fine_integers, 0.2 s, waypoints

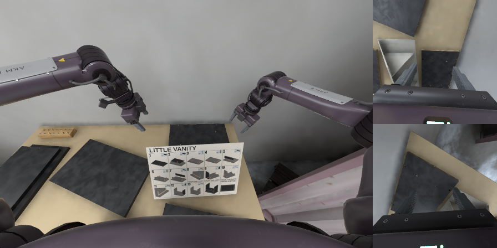R 572 -283 953, 7 15 -99, -82 -55 -15, 80. L 507 192 1067, 15 -16 -98, 99 2 15, 80. Base. Head 0 50. Camera 134 -1 1489, 64 0 -77, 0 -100 0
57175,-28348,95271,-26278,13822,83,8000,50709,19193,106666,20518,20770,-98,8000,0,0,0,-15,8714

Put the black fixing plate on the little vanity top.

57169,-28385,93199,-26284,13830,91,8000,50700,19223,104572,20522,20774,-97,8000,0,5,-2,-15,8714
